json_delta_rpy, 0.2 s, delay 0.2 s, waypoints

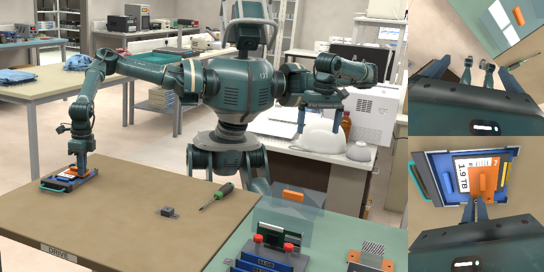R 261 -610 41, 0 0 -100, -94 35 0, 7. L 486 126 259, 0 0 -100, 0 -100 0, 110. Base. Camera 1694 -521 640, -93 21 -31, 20 98 6

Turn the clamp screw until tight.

{"right": {"position": {"x": 0.5, "y": 0.1, "z": -0.5}, "rotation": {"roll": 0.3, "pitch": 0.1, "yaw": -56.3}, "grip": 0.00}, "left": {"position": {"x": 0.0, "y": 0.0, "z": 0.1}}, "base": {"forward": 0.2, "left": -0.3, "turn_left": 0.0}}
